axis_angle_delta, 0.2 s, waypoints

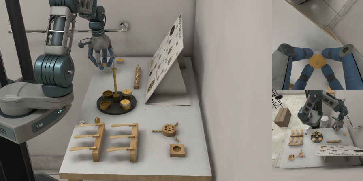R 99 487 52, 3 6 -100, -37 93 4, 33, tips 0 -27 157, 26 0 157, 0 25 157, -26 0 157. Base. Camera 1058 -693 803, -47 72 -52, 85 53 -3

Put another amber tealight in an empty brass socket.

position: 2.3 -5.4 0.5; rotation: 0.03 0.02 1.00 1.2; gripper: 1.8; thumb: 0.0 0.6 -0.2; index: -1.2 0.0 -0.5; middle: 0.0 -1.1 -0.5; ring: 1.2 0.0 -0.5
base: 0.0 0.0 0.0
